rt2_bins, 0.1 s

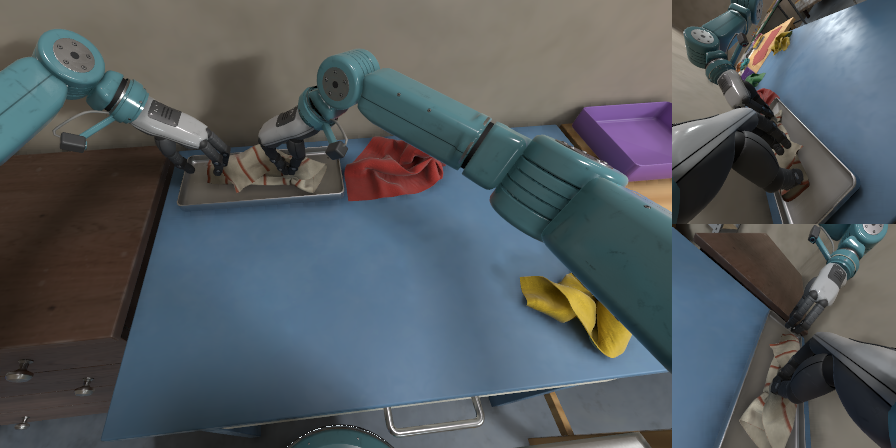R 616 42 841, 10 2 -99, 28 96 5, 0, tips 15 39 124, 18 48 125, 4 48 126. L 620 192 855, 14 -2 -99, 9 100 -1, 34, tips 15 -22 124, 21 -71 125, 4 -71 126. Base. Head -6 54. Camera 178 -7 1262, 58 -6 -81, -10 -99 0

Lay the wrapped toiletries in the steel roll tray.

0 125 128 123 127 132 135 255 128 128 128 128 128 128 128 128 128 127 127 126 128 134 122 163 128 128 128 128 128 128 128 128 128 128 128 128 128 128
